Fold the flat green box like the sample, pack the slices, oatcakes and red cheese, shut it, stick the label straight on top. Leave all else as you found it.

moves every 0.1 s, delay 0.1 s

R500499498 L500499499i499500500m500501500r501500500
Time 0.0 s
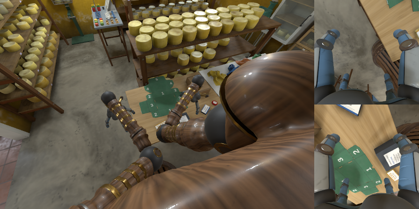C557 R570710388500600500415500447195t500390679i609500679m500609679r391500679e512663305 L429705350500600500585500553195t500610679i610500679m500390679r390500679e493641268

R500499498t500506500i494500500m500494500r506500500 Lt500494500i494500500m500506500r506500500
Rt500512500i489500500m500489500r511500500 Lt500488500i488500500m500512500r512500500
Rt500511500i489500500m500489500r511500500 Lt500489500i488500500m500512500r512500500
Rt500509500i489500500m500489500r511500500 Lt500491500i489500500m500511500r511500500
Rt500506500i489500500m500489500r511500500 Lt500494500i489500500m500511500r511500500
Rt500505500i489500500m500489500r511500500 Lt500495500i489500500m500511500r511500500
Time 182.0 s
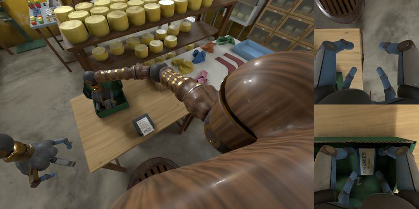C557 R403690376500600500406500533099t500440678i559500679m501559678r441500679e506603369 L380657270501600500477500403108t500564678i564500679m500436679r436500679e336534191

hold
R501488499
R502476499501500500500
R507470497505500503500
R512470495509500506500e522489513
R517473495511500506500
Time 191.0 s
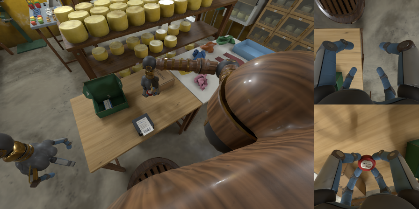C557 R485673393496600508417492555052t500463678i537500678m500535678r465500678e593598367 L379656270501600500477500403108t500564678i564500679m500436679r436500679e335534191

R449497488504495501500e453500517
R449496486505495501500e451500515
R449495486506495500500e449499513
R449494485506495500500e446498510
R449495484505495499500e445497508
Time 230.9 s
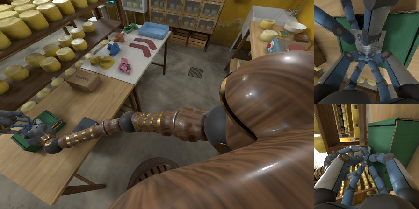C557 R308671319415526545483568429029t500476679i527498679m499525677r476500679e468632310 L289675328517594529528524407015t500517678i517500679m500483678r483501678e342607225

Rm502505503
Ri499503500m503504503
R504502497m503503502 Lr494499503
R511501493i499502500
R520500489m503502500
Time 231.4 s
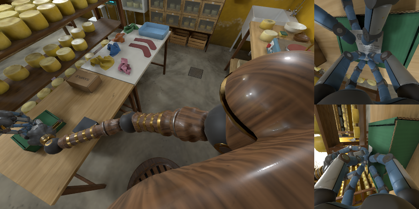C557 R308671318415526545483568429031t500476679i525500679m499526680r476500679e468633310 L289675328517594529528524407015t500517679i517500679m500483678r483500679e342607225

R525499488m503501500 Lt500508504
R529497488i499499500m502500500 Lr493499503
R536493492m499497499
R542490497500500500500m498496498e534520514 L503502499
R541488506499500498500 L508498496t500509503e499500495
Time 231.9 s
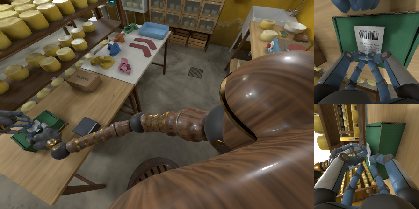C557 R323670312415527545484568429031t500476679i524501679m502527680r476500679e481643314 L289675328517594529528524407015t500517679i517500679m500483678r482500679e342606225

R536487515498501497500m499498499 L514494493
R533484527497502495500 L520495489r497501501
R531482537496502493500 L522498487t500499500r502501499
R528480544496501492500 L516504490t500494497r505501497
R525482545496501492500 L509507495t500493497
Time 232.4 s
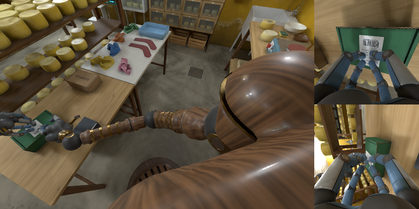C557 R342662322418535545488566426028t500476679i524500679m500524679r476500679e499649323 L297674324516594529528524407023t500525682i517500679m500483678r477499681e343610215

R521484541496502493500 L507499497t500495498r504500498
R517487533497502494500 L509491496t500498500r502500500
R513491522498501495500 L513492493
R508494512 L516497490e502504488
R504497505499501499500 L517502490
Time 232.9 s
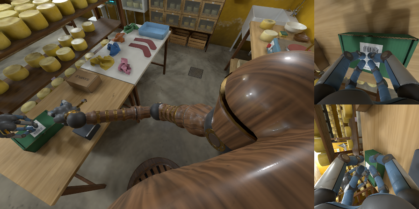C557 R352655341424547544494562422028t500476679i524500679m500524679r476500679e505645334 L302673320517594529528524407015t500517679i517500679m500483678r482500679e345613210

L514505492t500501500
L508508496
L503507499
R502499500
Lt500501501r499501500
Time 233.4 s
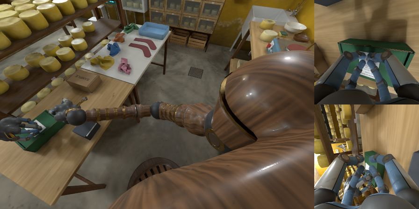C557 R353655343424549544494562422028t500476679i524500679m500524679r476500679e505645335 L307676318517594530528524407015t500517678i517500679m500483678r483499679e346616206

L501502500
Lt500502501r498501500
Rt500497500i504500500m500504500r496500500 L501500500500501500500t500507501i504500500m500496500r494501501
Rt500491500i509500500m500509500r491500500 L501490500501503501500t500514501i510500500m500491500r487501501
Rt500486500i514500500m500514500r486500500 L501480498502505502500t500522502i515500500m500486501r479501501
Rt500483500i517500500m500517500r483500500 L499476491502509503500t500519500i518500500m500482500r481500500
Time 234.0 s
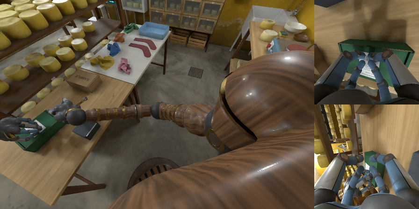C557 R353655343424549544494562422034t500473679i527500679m500527679r473500678e505645335 L307675317517594529526524407023t500522678i520500678m500479678r479500678e346616206

Ri514500500m500514500r486500500 L497477483502513504500t500511500i515500500m500485500
Rt500493500 L494479472503519506500m500490500e496488481
L491481463504524507500e497488473
L489483457505526508500e499490471
L490483456505527508500
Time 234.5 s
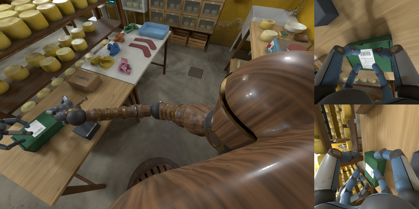C557 R353655343424549544494562422069t500456679i544500679m500544678r456500678e505645334 L303663305517594529494531405060t500540679i539500678m500461679r460500678e344611195

L490483457505528508500
L490484458505528508500
L490483458504528509500
L490483460504527509500e502487476
L492485465504523507500e501487480
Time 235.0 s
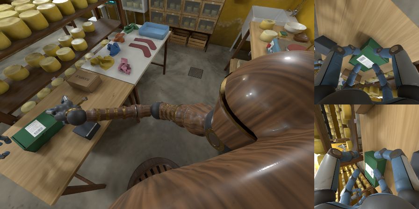C557 R353655343424549544494562422070t500455679i545500679m500545679r455500679e506645335 L297655282517594530442534426061t500540679i540500678m500460679r460500678e346607178

L494488472503519505500
L496491481502513504500
L498494489501507503500
L501497496500503501500
hold
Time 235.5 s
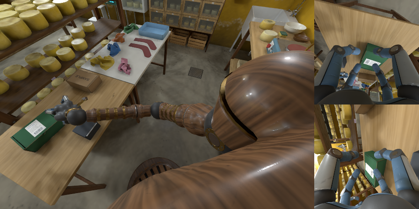C557 R353655343424549544494562422070t500455679i545500679m500545679r455500679e506645335 L293649269517594530419531450061t500540679i540500678m500460679r460500678e348602169

L501499500
hold
hold
hold
hold
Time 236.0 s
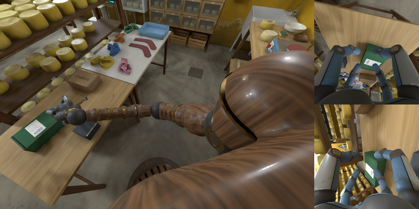C557 R353655343424549544494562422070t500455679i545500679m500545679r455500679e506645335 L293649268517594530419531450061t500540679i540500678m500460679r460500678e348602169

hold
hold
hold
hold
hold
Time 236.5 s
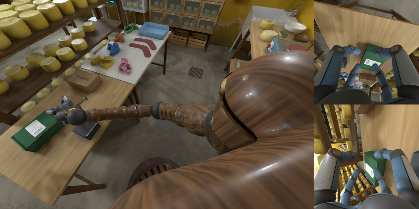C557 R353655343424549544494562422070t500455679i545500679m500545679r455500679e506645335 L293649268517594530419531450061t500540679i540500678m500460679r460500678e348602169

done
